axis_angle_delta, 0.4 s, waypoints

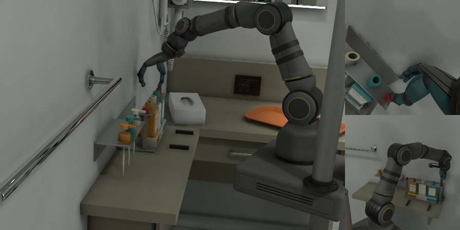R 572 25 150, 0 -1 -100, 91 42 -1, 42, tips 13 16 104, 18 70 105, 3 70 105. Base. Camera -360 1397 571, 50 -81 -30, -84 -54 5

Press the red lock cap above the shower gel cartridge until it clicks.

position: -1.3 1.7 1.8; rotation: 0.08 -0.08 0.99 4.7; gripper: 5.6; thumb: 0.0 -1.1 0.0; index: 0.0 0.2 0.0; middle: 0.0 0.2 0.0
base: 0.0 0.0 0.0
